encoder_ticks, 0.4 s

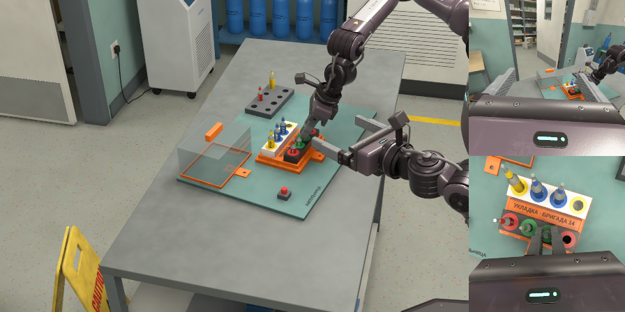R joints 103 55 -116 117 -59 -22 -34, 509 -219 76, 43 1 -90, 1 -100 0, 14. L joints -8 37 50 143 -67 12 -103, 425 220 375, 73 -68 -7, -69 -73 -3, 110. Torso joints 740. Base. Camera 454 1279 1087, 14 -80 -59, -99 -13 -5
3217,2677,725,3374,1380,1796,1663,14,1960,2468,2613,3677,1291,2182,874,110,740,0,0,2048

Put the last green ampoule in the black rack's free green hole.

3213,2677,723,3372,1386,1793,1659,29,1960,2469,2612,3677,1291,2182,874,110,740,0,0,2048
